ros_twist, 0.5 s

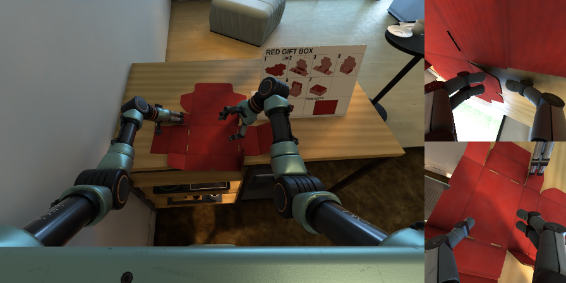R 584 -61 916, 3 54 -84, 91 34 25, 73, tips 0 -46 145, 12 45 147, -12 45 146. L 690 164 835, 43 -45 -78, 23 90 -38, 31, tips 0 25 129, 12 -23 131, -12 -24 131. Base. Head 0 57. Camera 126 0 1532, 54 0 -84, 0 -100 0

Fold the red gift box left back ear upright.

right_twist: {linear: {x: 0.017, y: 0.050, z: -0.118}, angular: {x: 0.14, y: 0.35, z: -0.64}}
right_gripper: {position: 0.073}
right_thumb: {thumb_x: 0.000, thumb_y: 0.000, thumb_z: 0.000}
right_index: {index_x: 0.000, index_y: 0.000, index_z: 0.000}
right_middle: {middle_x: 0.000, middle_y: 0.000, middle_z: 0.000}
left_twist: {linear: {x: 0.000, y: 0.000, z: 0.000}, angular: {x: 0.00, y: -0.01, z: 0.01}}
left_gripper: {position: 0.031}
left_thumb: {thumb_x: 0.000, thumb_y: 0.000, thumb_z: 0.000}
left_index: {index_x: 0.000, index_y: 0.000, index_z: 0.000}
left_middle: {middle_x: 0.000, middle_y: 0.000, middle_z: 0.000}
cmd_vel: {linear: {x: 0.000, y: 0.000}, angular: {z: 0.000}}
head: {pan: 0.00, tilt: 0.00}
